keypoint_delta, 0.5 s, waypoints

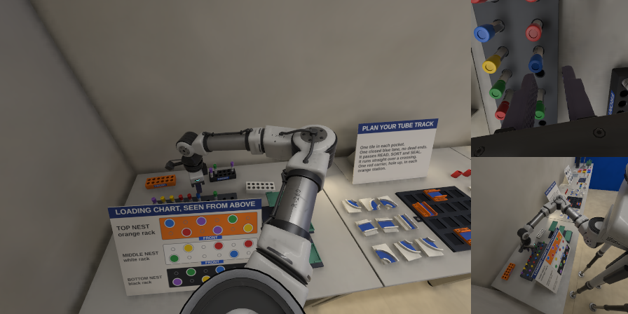R -153 552 422, -2 100 0, -33 0 94, 28. Base. Camera 1465, 0 67 74, 100 0 0

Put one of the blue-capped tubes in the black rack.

R496504484501500499499500499 B500500500
